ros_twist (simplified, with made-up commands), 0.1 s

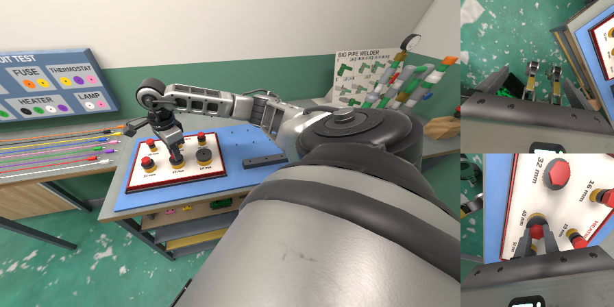R 454 -242 839, 0 0 -100, 99 -16 0, 24. L 361 136 1057, 0 0 -100, 0 -100 0, 110. Base. Head -53 46. Camera 88 -65 1215, 42 -56 -72, -80 -60 0

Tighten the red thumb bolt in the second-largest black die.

right_twist: {linear: {x: 0.000, y: 0.000, z: 0.000}, angular: {x: 0.00, y: 0.00, z: -0.08}}
right_gripper: {position: 0.000}
left_twist: {linear: {x: 0.000, y: 0.000, z: 0.000}, angular: {x: 0.00, y: 0.00, z: 0.00}}
left_gripper: {position: 0.110}
cmd_vel: {linear: {x: 0.000, y: 0.000}, angular: {z: 0.00}}
head: {pan: 0.00, tilt: 0.00}
